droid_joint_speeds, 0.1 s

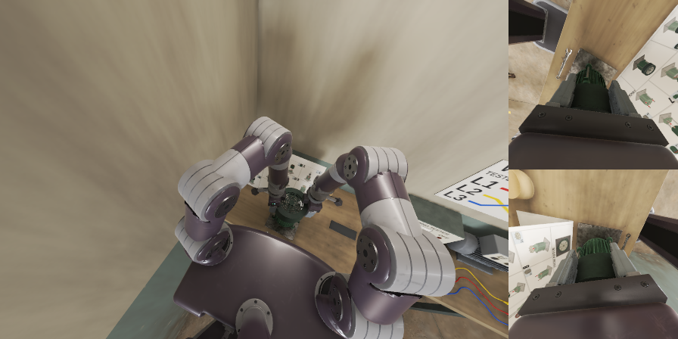R joints -17 26 47 91 1 16 -89, 384 -92 208, -1 0 -100, -97 -26 1, 61. L joints -23 23 50 97 0 10 -53, 344 69 207, 0 0 -100, 97 24 0, 61. Torso joints 927. Base. Camera 10 27 971, 52 22 -83, 38 -92 0

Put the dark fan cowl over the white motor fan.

[0.01, 0.08, 0.02, -0.06, 0.01, -0.04, -0.02, 0.36, 0.00, 0.09, 0.02, -0.07, 0.00, -0.04, 0.00, 0.36, 0.000, 0.000, 0.000, 0.00]
